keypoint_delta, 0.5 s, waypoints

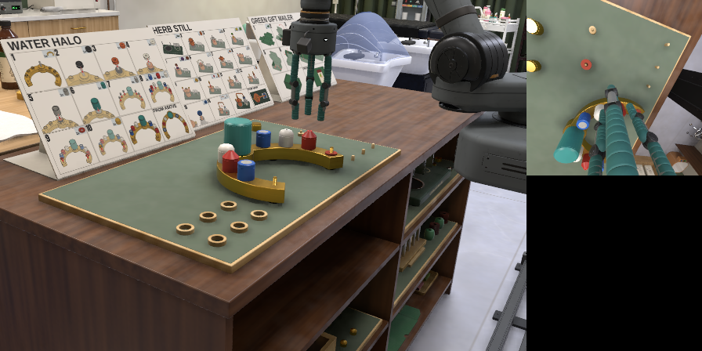R 116 310 1255, 0 100 -1, 90 0 43, 51. Base. Camera 426, 1 35 94, 100 -4 0

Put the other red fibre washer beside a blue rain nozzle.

R459542579498500503498501503 B500500500
